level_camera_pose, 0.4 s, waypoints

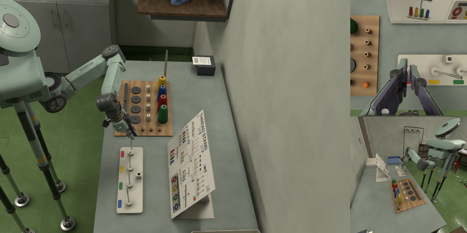R -103 1230 961, 41 91 3, 6 0 -100, 5. Base. Camera 2187, 6 74 66, 100 -8 0
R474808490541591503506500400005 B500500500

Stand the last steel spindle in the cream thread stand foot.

R474809490540591502506500400000
